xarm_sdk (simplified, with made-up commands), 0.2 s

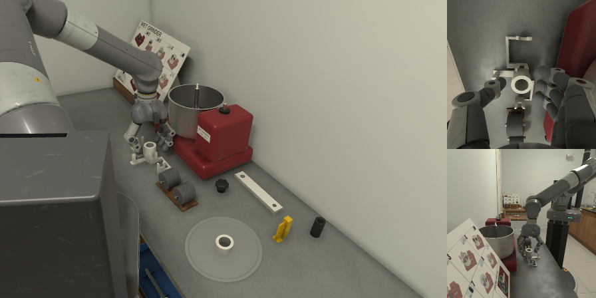R 572 -134 63, 0 -2 -100, 42 -91 2, 61, tips 0 -44 176, 30 42 178, 0 41 178, -30 41 178. Base. Camera -336 -137 691, 79 -23 -57, -20 -97 12
arm.set_servo_cartesian([571.9, -134.4, 62.7, 178.6, 0.3, 24.9])
arm.set_gripper_position(343)
arm.move_thumb(0.0, -43.5, 175.8)
arm.move_index(30.3, 41.5, 178.2)
arm.move_middle(0.0, 41.2, 178.0)
arm.move_ring(-30.3, 41.5, 178.1)
base.move(0.0, 0.0, 0.0)

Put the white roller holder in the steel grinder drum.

arm.set_servo_cartesian([572.2, -133.9, 60.2, 178.4, 0.2, 24.7])
arm.set_gripper_position(344)
arm.move_thumb(0.0, -43.9, 175.8)
arm.move_index(30.3, 41.6, 178.1)
arm.move_middle(0.0, 41.7, 178.0)
arm.move_ring(-30.3, 41.1, 178.0)
